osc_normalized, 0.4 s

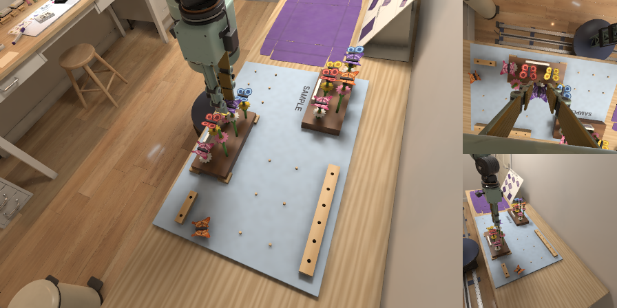R 682 184 1026, 1 0 -100, -94 33 -1, 38. Base. Camera 1179 317 1531, -53 -17 -83, -7 99 -15

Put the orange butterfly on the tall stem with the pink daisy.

[0.000, 0.000, 0.012, 0.000, 0.000, 0.000, 0.38, 0.000, 0.000, 0.000]
